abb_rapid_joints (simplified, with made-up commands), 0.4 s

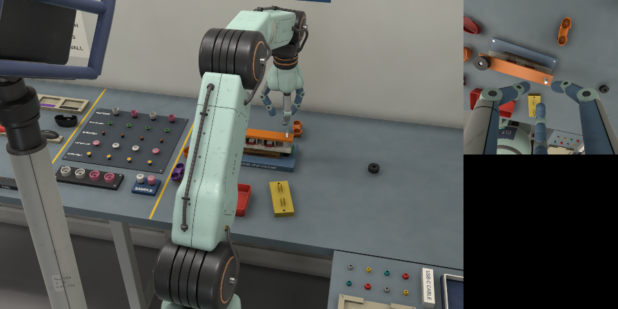R joints 27 29 75 5 67 93, 499 -254 157, 0 0 -100, -52 -85 1, 40, tips 0 -28 147, 25 14 147, -24 14 146. Torso joints 192. Base. Camera -628 -8 1002, 76 -7 -65, -12 -99 -2
MoveAbsJ [27.0,28.7,74.5,4.8,67.5,93.2], v10, fine, tool0;
g_MoveTo 40.4;
Set_thumb [0.0,-28.3,146.7];
Set_index [24.7,14.1,146.9];
Set_middle [-24.2,13.7,146.4];
Set_torso [191.6];
Set_base [0.0,0.0,0.0];

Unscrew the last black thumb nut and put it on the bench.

MoveAbsJ [16.5,27.9,75.2,3.0,66.7,146.6], v300, fine, tool0;
g_MoveTo 40.2;
Set_index [24.6,14.1,147.0];
Set_middle [-24.8,13.3,146.6];
Set_base [0.1,0.0,0.0];
